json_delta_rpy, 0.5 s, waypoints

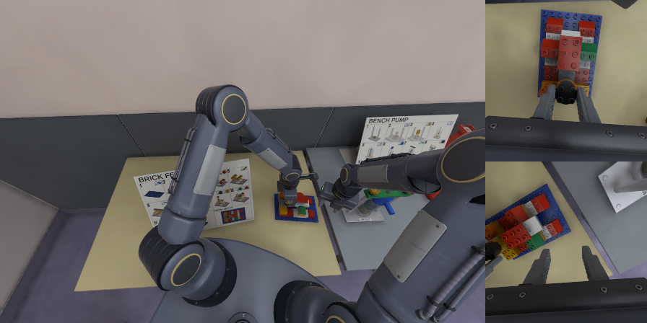R 421 -181 151, 0 0 -100, -10 -100 0, 46. L 431 -36 110, 6 -18 -98, -96 -29 -1, 30. Base. Camera 41 26 827, 55 21 -80, 35 -94 0

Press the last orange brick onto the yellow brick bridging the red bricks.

{"right": {"position": {"x": -0.2, "y": -0.1, "z": 0.8}}, "left": {"position": {"x": -0.5, "y": 0.4, "z": 4.9}, "rotation": {"roll": 0.3, "pitch": 0.2, "yaw": 0.0}, "grip": 0.38}, "base": {"forward": -0.1, "left": -0.1, "turn_left": 0.0}}
